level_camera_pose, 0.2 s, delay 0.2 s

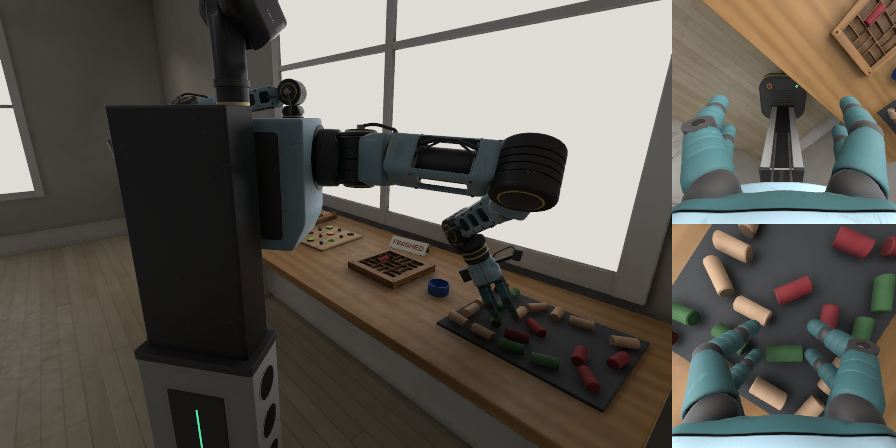R 392 432 734, 48 86 -16, -32 0 -95, 48, tips 19 -32 131, 19 32 131, -19 32 131, -19 -33 131. L -117 161 997, 0 100 0, 98 0 -21, 112, tips 19 66 131, 19 -66 131, -19 -66 131, -19 66 131. Base. Camera 1283, 0 29 96, 100 0 0
R598608433548586484468500405048t500500500i500500500m500500500r500500500 L471540499500600500598500479112t500500500i500500500m500500500r500500500 B500500500

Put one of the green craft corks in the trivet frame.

R598610433548586484468500405040t500502499i500496500m500496500r500504500
